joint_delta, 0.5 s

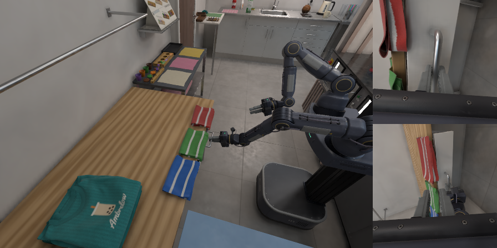R joints 10 64 11 129 -6 -75 -118, 503 -88 909, 90 24 -37, -38 0 -93, 18. L joints -2 97 -5 60 9 -50 71, 732 98 746, 95 0 -31, -31 -1 -95, 12. Torso joints 579. Base. Camera 669 901 1650, 21 -69 -69, -96 -29 0

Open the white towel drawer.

R500499500501500500500500 L492472498632497398514496
